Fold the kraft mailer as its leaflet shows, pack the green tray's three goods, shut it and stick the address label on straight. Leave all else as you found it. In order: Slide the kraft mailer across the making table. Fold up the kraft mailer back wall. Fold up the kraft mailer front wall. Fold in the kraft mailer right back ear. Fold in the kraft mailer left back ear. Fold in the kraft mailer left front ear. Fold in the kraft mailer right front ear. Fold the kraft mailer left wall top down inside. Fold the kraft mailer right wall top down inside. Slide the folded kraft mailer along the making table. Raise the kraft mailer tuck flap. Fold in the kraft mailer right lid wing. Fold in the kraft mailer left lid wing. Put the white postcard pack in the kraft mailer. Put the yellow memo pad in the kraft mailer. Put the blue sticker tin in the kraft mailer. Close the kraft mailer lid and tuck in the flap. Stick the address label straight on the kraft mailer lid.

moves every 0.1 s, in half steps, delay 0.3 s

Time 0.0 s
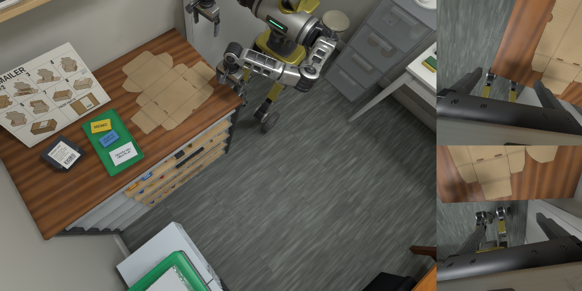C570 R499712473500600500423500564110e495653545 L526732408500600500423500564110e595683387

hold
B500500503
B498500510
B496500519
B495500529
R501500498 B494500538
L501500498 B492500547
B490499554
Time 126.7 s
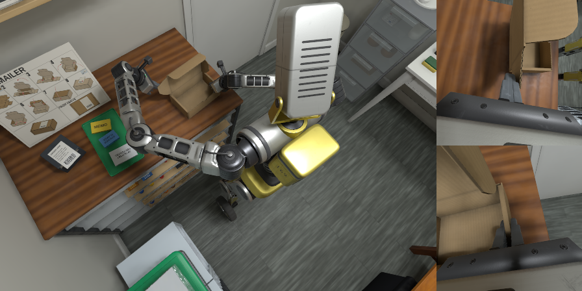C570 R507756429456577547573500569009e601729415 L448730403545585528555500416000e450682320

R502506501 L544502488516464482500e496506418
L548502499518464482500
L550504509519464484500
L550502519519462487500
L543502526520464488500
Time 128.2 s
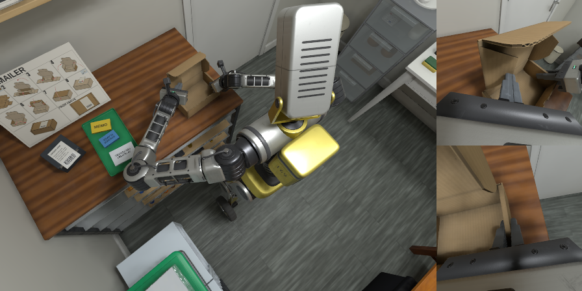C570 R507756429456577547573501568009e601729415 L471732410513546588599500485000e450694292

hold
hold
hold
L499500502
hold
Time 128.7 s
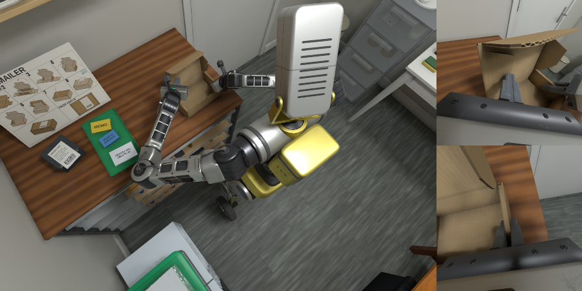C570 R507756429456577547574501568009e601729415 L468732415506543590600500493000e452701295

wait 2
L501500498500502500500
L511502475494512500500
L521504447487522502500
L511504447485524503500
L493504462483524504500e489450485
L482502472483524504500e495472490
L484500473485524503500e499490489
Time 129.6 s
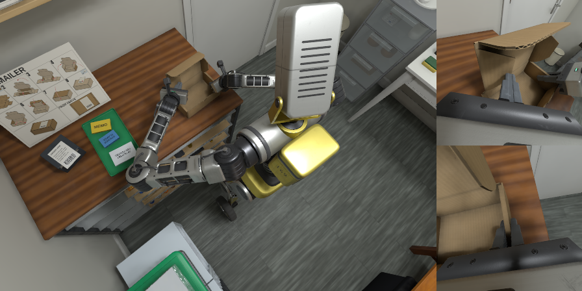C570 R507756429456577547573500568009e601729415 L471732407517549586598500481000e449691291

L469500471482530506500e501506498
R501506498500498500521 L455500467477542509500
L465498465481536507500
R502502501502500501522 L486498464
R508486494 L496500462
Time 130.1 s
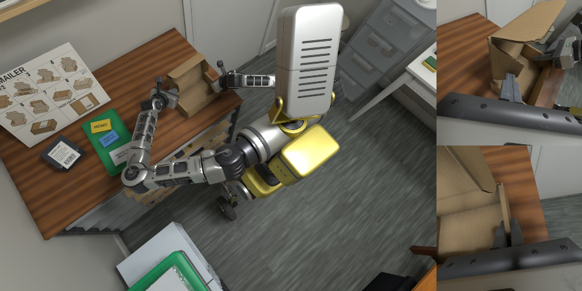C570 R507756429456577547573500568009e601729415 L464733400532562571591500459000e449688289

R516472482 L497500463
R520464480 L493502465
R521464478 L492502467
R521464478501490493500 L490502465
R521462481503476487500 L489502467
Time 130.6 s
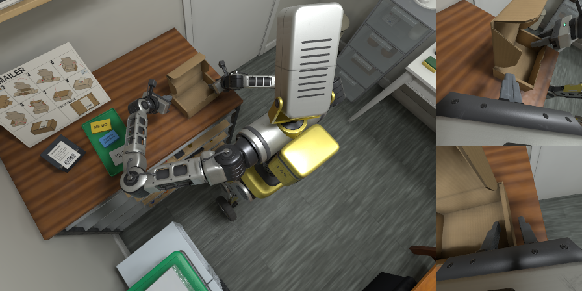C570 R509753427455576547573500569040e602729415 L460732390538567563586499449000e449687285

R523460488506466481500 L486502467498488499500
R524460494508460478500 L483502467495470496500
R524460500508458478500e510454540 L482504469495458493500
R523460504507458477500 L481504470494454492540
R523460509507458477500 L479502472494452492540
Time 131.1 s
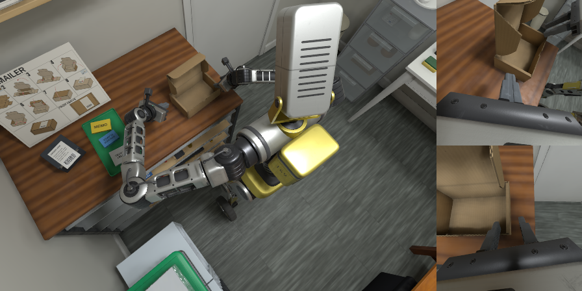C570 R515743422455580541558491581040e604725419 L457732381535567565589498455000e451684276

R522462514507458477500 L478502473492452494540
R522462521508458475500 L475502474492452494540
R519464524508458475500 L475502474494452492540
R515464526507458477500 L477504472492450491518
R512464529508458478500 L475504474492450491500
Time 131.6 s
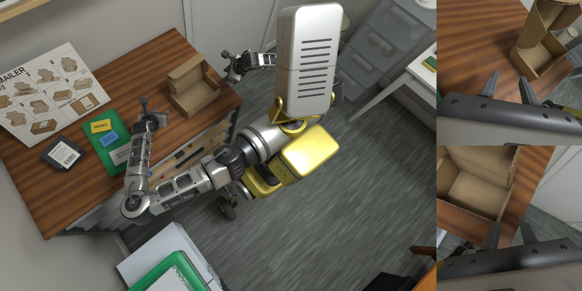C570 R522732424459586529518476595040e607713429 L451733373509570571600491497058e455679265

R505464531508458478500 L475504474494452492500
R500464531507460477500 L475504474492452494500
R496466533507458477500 L475504474492450494500
R491468535509458477500e474454512 L475504474494450492500
R486470535509458477500e473440514 L475504474494452492500
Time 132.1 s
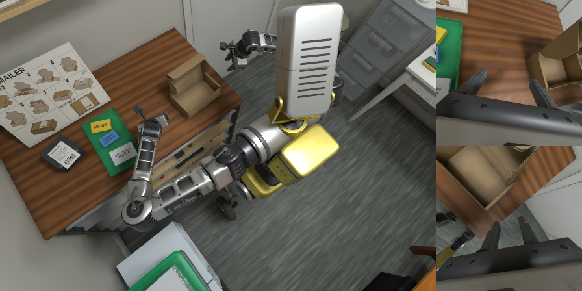C570 R525721433470593521470470590040e606699436 L444734365480576562588485546091e458676260

R484472534508458478500e471444509 L475504474492452494500
R488480524505472485500 L475504474492452494500
R497492510502488494500 L477502475494452492500
L477504475494452492500
R500500500 L477504475492452494500
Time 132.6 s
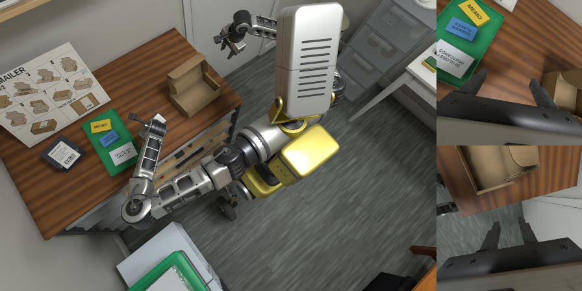C570 R522713441481597518435474572040e600688438 L438735358462581546561484578091e457677262

L475506474492452494500
L475508474494452492500
L474508475494452492500e488508529
L475508476492452494500e487506534
L474510478491452492500
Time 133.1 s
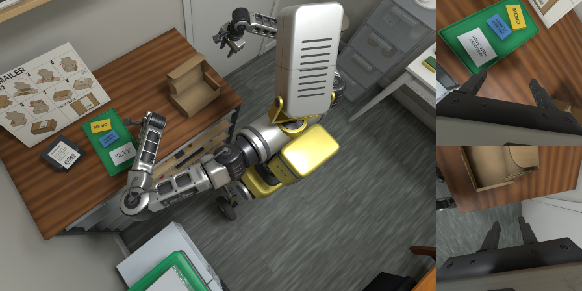C570 R522713441482597518433474570040e599686438 L431736351453586521519487597091e454680268

L474512478491452492500
L474512478492454494500
L474512478492454494500
L474514478494460495500
L474516481495470496500
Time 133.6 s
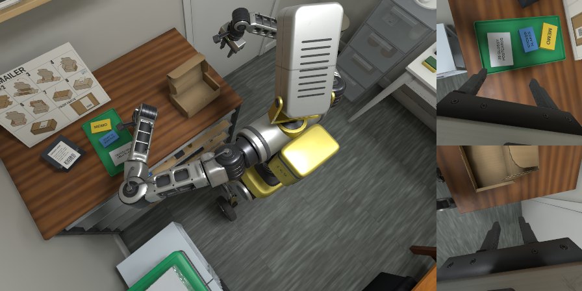C570 R522713441482597518433474570040e599686438 L424739345456590493473494596091e451682276

L474516481498484499500
L476516482
L477514483500500500500
L483512489
L490506494
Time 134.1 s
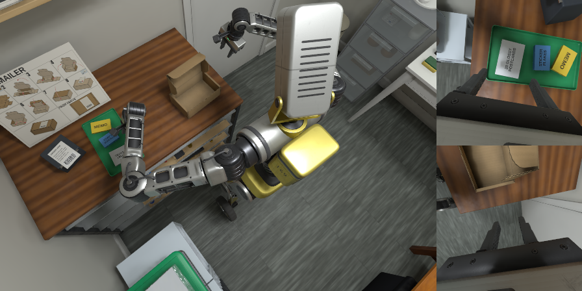C570 R522713441482597518433474570040e598686438 L417743340464591478447499585091e450685281

hold
hold
hold
hold
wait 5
L503500500
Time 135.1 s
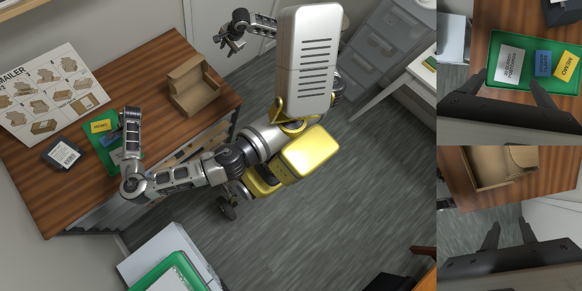C570 R522713441482597518433474570040e599686438 L414745337464591478448499585091e450685280

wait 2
L490528494
L481556489
L478568489
L479562490
L484548491
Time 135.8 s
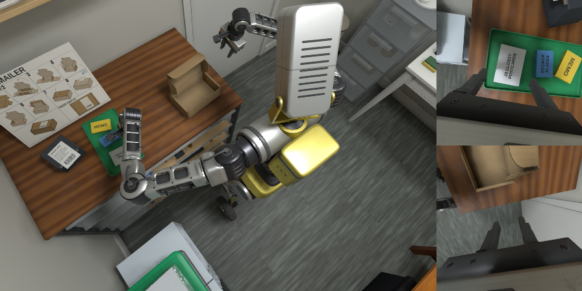C570 R522713441482597518433474570040e599686438 L413749336464591478448500585091e450685280

L490530494500500500496
L495514496
L498504499502500501496
L500500500502500501496
L500500500500500500496
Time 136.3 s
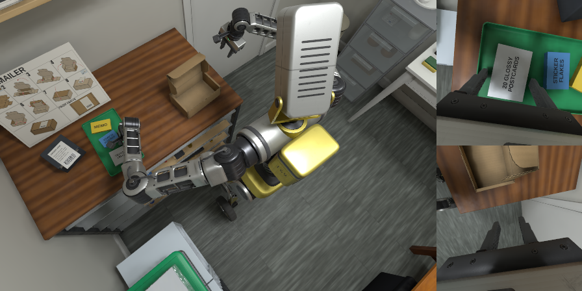C570 R522713441482597518433474570040e599686438 L409762334464591478448500585087e451690281

L500500500500500500496
L500500500500500500496
L500498500500500500496
L500500500500500500496
L500500500500500500496
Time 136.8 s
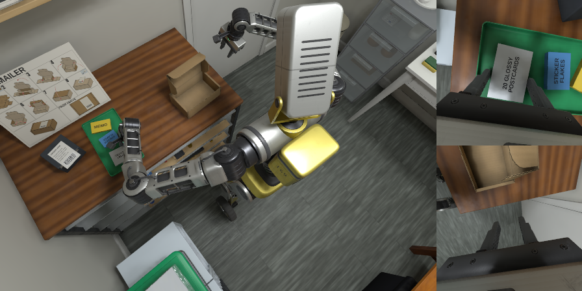C570 R522713441482597518433474570040e599686438 L409762334464591478448499585077e451690281

hold
L500500500500500500496
L500494500
L503460503e497480495
L508424506
L524416518500510500500
L543428529498522499500
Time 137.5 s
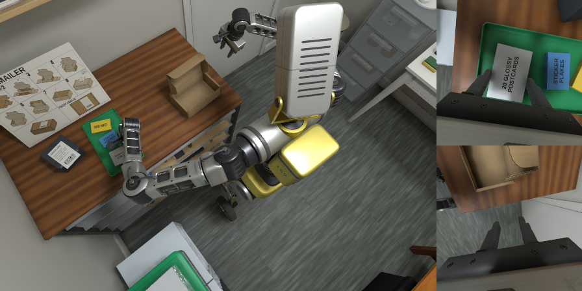C570 R522713441482597518433474570040e598686438 L409761334464591478448499585074e451690281

L560450541498534499500
L569470548500544500500
L575484554500550500500
L577488555500550500500
L577490555500550500500
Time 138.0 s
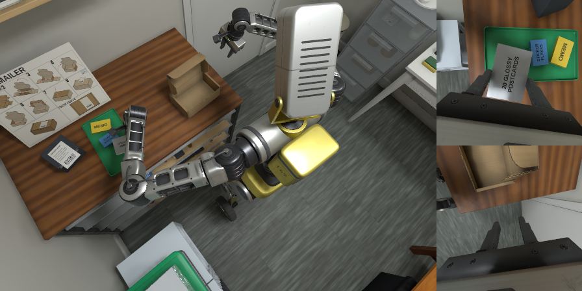C570 R522713441482597518433474570040e598686438 L419743342460591486465499594074e450684278

L578492553500550500500e495500522
L578492553498550499500
L577492555498548499500
L578492556501548498500
L575492556501550498500
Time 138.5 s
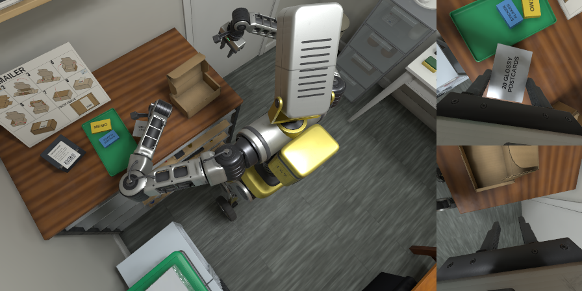C570 R522713441482597518433474570040e598686438 L443739358458590507517500598074e449685283

L574494558500550500500
L576496559500548500500
L573498562501544498500e499508557
L570500563501538498500e502508565
L569502564500522500500e508514583
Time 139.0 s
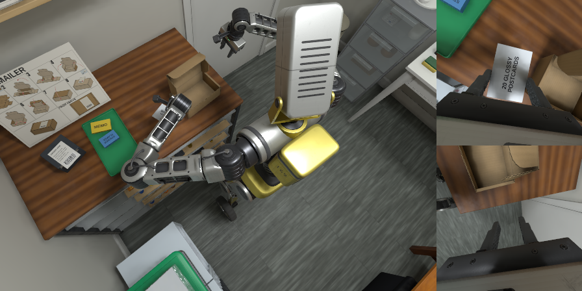C570 R522713441482597518433474570040e598686438 L464738373466591525560500580074e448689296

L568502566
L565504569
L560506572
L543510579
L525512585
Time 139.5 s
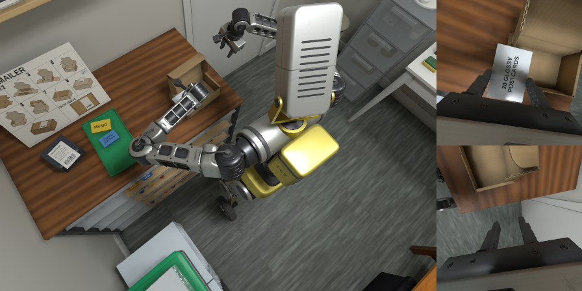C570 R522713441482597518433474570040e598686438 L481738389471591531573500568074e450691313

L510512572
L500510552e517496533
L496504526
L498500509
hold
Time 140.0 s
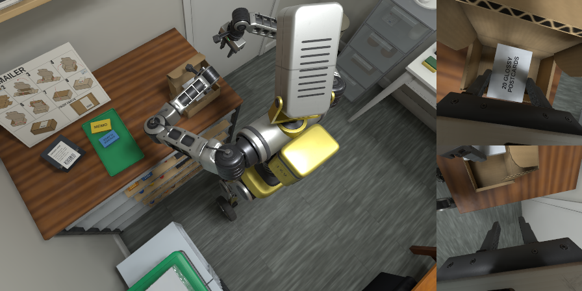C570 R522713441482597518433474570040e598686438 L489741410471591531573500569074e460695337

hold
L498536496
L497572495
L497586495
L498580499
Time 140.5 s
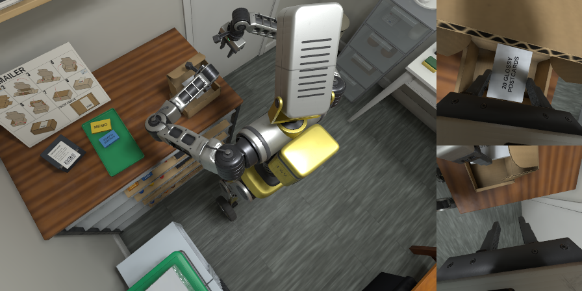C570 R522713441482597518433474570040e598686438 L488742412471591531573499568074e460694337

L500558500
L500534500500500500515
L500514500
hold
hold
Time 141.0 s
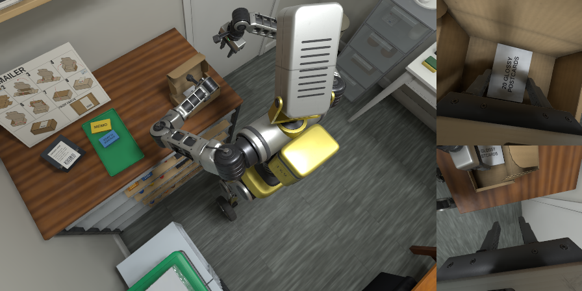C570 R522713441482597518433474570040e598686438 L488762411471591531573500569080e463704335

L501492498e496490502
L506456492e489476501
L509418487e483464499
L502406473e476462488
L490412460e471460475
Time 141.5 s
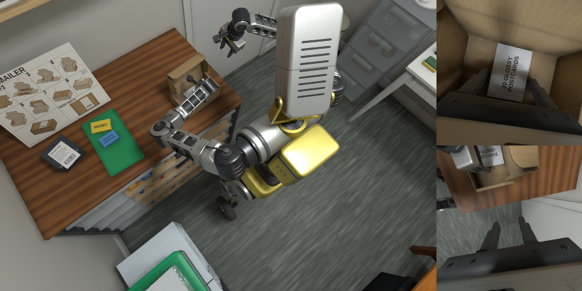C570 R522713441482597518433474570040e598686438 L488761410472591531573500569089e463704335

L469432444500494500500
L452454430500486503496
L440474422500476506500
L434486423500470506496
L429492426500466506500
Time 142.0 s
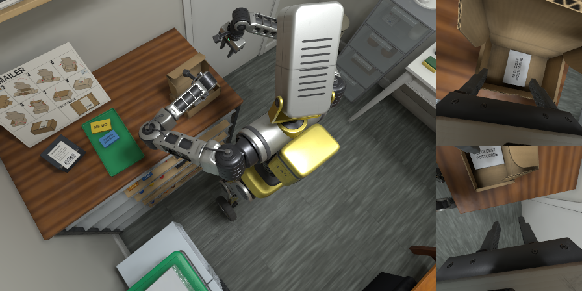C570 R522713441482597518433474570040e599686438 L485739400470590531571499571087e456694329

L422494434500466506496e482482432
L412496449500466506500
L404498465500466506497
L401500481502466504500
L397502494502468504500
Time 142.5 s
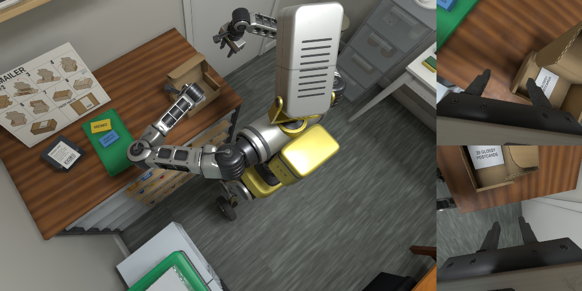C570 R522713441482597518433474570040e599686438 L465736380458588521548501588077e449691310

L397502501500468506500
L398502502500466506500
L398502502502466507500e500496516
L398502502502468507500e499490523
L398502502502468507500
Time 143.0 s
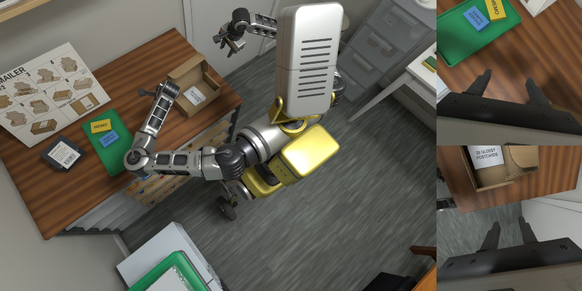C570 R522713441482597518433474570040e599686438 L438736377450586507518502598074e448689302

L398504502502468507500
L400510497502468507500
L401518489502470507500
L406528478502478504500
L415536470500488503500
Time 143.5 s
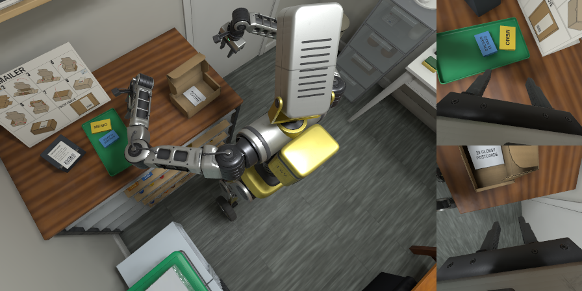C570 R522713441482597518433474570040e598686438 L410737377445583492486501599074e449688309

L434534470
L456528478
L478516489
hold
hold
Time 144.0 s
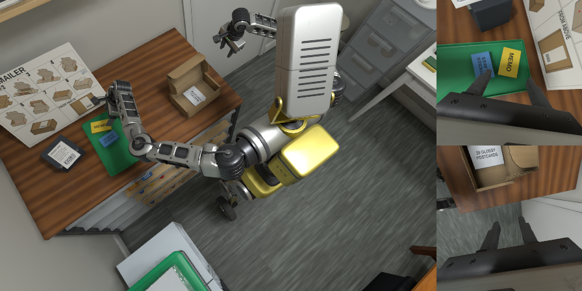C570 R522713441482597518433474570040e598686438 L388745370445582484472500596074e450691315

hold
hold
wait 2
L483524496
L464550490
L457560489
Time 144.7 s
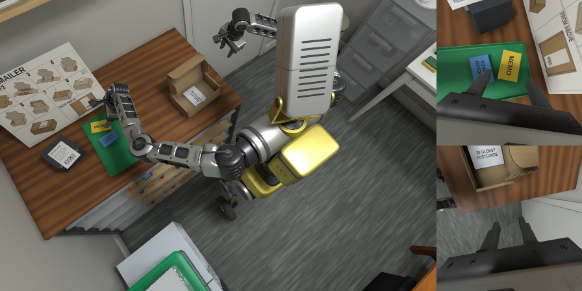C570 R522713441482597518433474570040e598686438 L386747370445582484473500596074e451691315

L458556491
L468544494
L479528497502500501496
L490512499
L497504500500500500496
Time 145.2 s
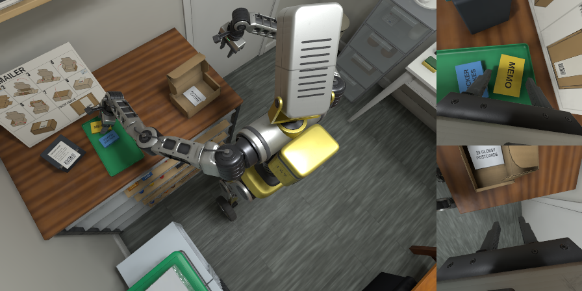C570 R522713441482597518433474570040e598686438 L377759367445582484472500596074e454696324

hold
L499498502500500500496
hold
L500500500500500500496
hold
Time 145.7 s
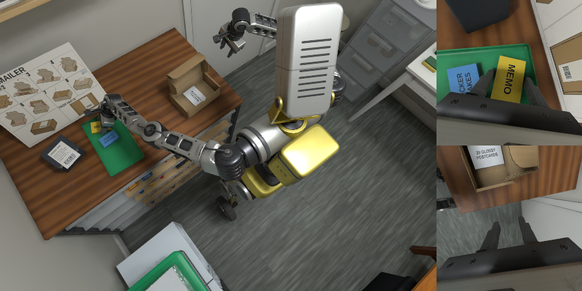C570 R522713441482597518433474570040e598686438 L375762367445582484472500596062e457697330

L500500500500500500496
L500500500
L500494500500500500496
L506460500
L511422499e464464438
L530418502500506500500
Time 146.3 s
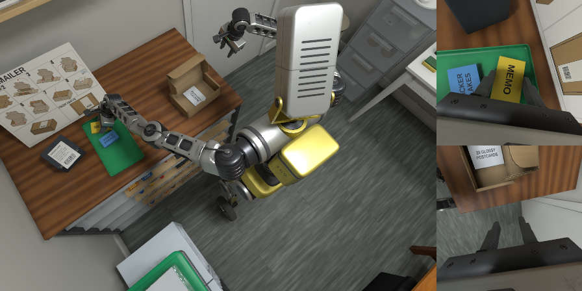C570 R522713441482597518433474570040e598686438 L375762367445582484472500596057e457697330

L551434504500512500500
L568450503500518500500
L585468505500528500500
L600484506498536499500
L605490506498538499500
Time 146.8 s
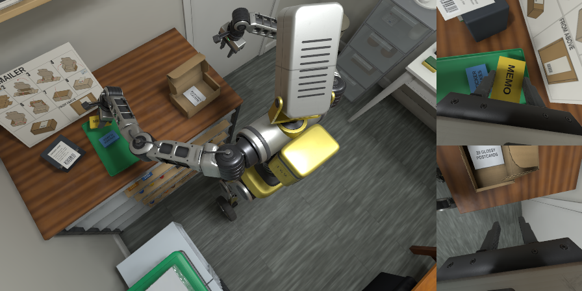C570 R522713441482597518433474570040e598686438 L381746367444582487477499597057e450690314

L608492506500540497500e499488439
L610494507500540497500e500486450
L611494508500540500500
L611492508500540500500
L610494507498540499500
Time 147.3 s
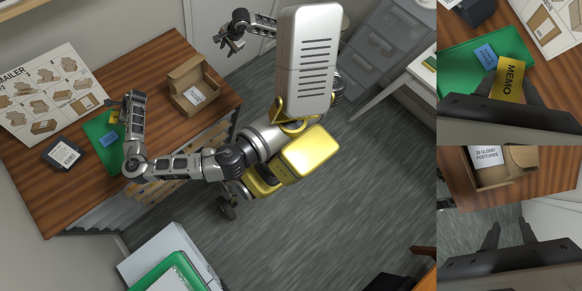C570 R522713441482597518433474570040e599686438 L407741369442582505509500600057e448688295

L608492508498540499500
L610494510498540499500
L609494514501542498500
L605494521501540498500e498500514
L601496536500536500500
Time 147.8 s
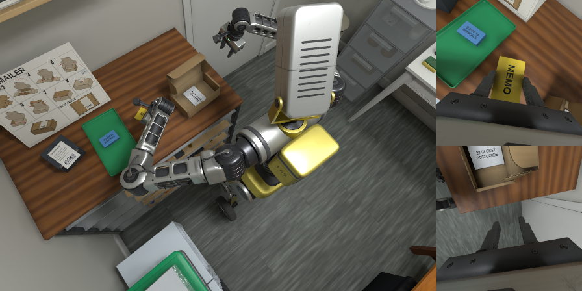C570 R522713441482597518433474570040e598686438 L437738371448582526545500590057e449686286

L596500551500528500500
L590502561498514499500
L583502569
L578502575e521526620
L572506579e530520615
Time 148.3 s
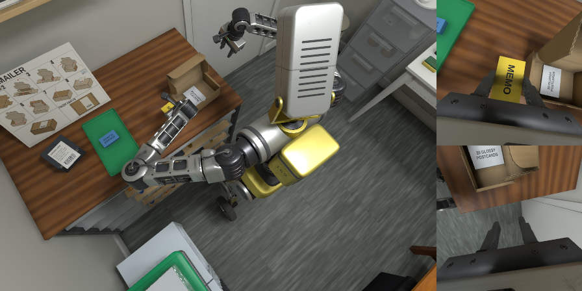C570 R522713441482597518433474570040e598686438 L465737378460582542572500570057e449689294

L558510589e537518605
L540514589e538514588
L520514575
L504510554503502500500
L498504524
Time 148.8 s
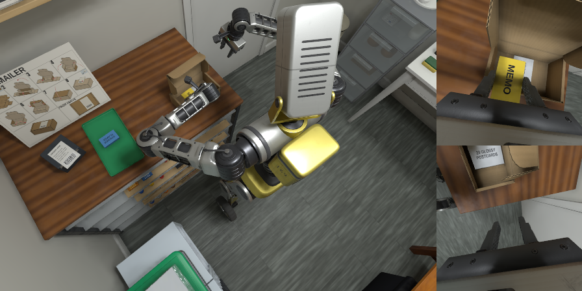C570 R522713441482597518433474570040e598686438 L485739399461582541573500569057e455696326

L498502506
hold
hold
L493532505
L489564509
